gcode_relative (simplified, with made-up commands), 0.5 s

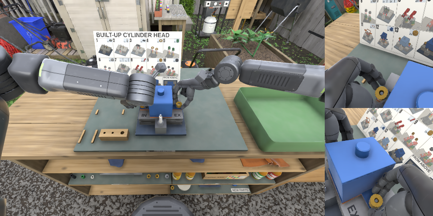R 463 -73 98, -21 27 -94, 79 62 0, 26, tips 15 26 124, 24 67 126, 7 67 125, -10 40 66, -21 39 59. L 460 83 97, 27 -21 -94, -61 -79 1, 25, tips 15 -26 124, 24 -67 125, 6 -67 125, -9 -40 63, -21 -39 57. Base. Head 0 45. Camera 74 -2 492, 68 0 -74, 0 -100 0

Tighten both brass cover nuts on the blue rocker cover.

T1 G91 G1 X-0.4 Y-0.2 Z-0.7 A0.0 B0.3 C-1.8 S5.6
T1 M100 (thumb) 1.0 7.7 -1.5
T1 M100 (index) -0.5 -8.5 -1.4
T1 M100 (middle) -0.9 -5.8 -1.5
T2 G91 G1 X-0.6 Y-0.1 Z-0.2 A0.2 B-0.3 C-2.1 S6.6
T2 M100 (thumb) -0.7 -2.0 1.2
T2 M100 (index) 0.1 4.1 0.2
T2 M100 (middle) 0.0 4.6 -0.5
T2 M100 (ring) -0.9 0.0 2.9
T2 M100 (little) -0.2 0.1 3.0
